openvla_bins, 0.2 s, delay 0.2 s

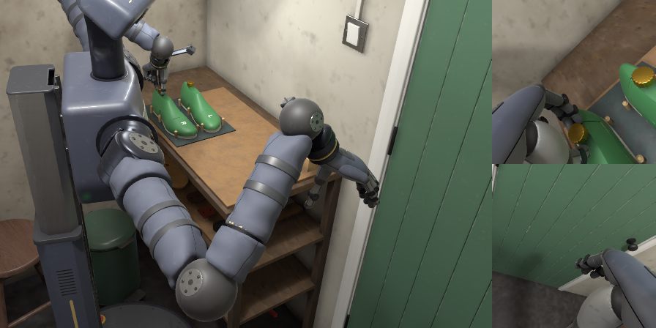R 178 68 981, -5 82 57, 96 -11 25, 96, tips 15 -12 123, 21 106 124, 4 106 125, -13 107 122, -28 104 102. L -301 -265 1784, -4 82 57, 40 53 -74, 29, tips 15 -25 124, 24 -69 126, 6 -69 125, -10 -40 66, -21 -39 59. Base. Camera 925, 5 -82 -57

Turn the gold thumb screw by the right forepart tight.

128 128 128 128 128 128 255 128 128 128 128 128 128 128 128 128 128 128 128 128 128 128 127 128 128 129 126 127 79 128 128 128 128 128 128 128 128 128 128 128 128 128 128 128 128 128 128
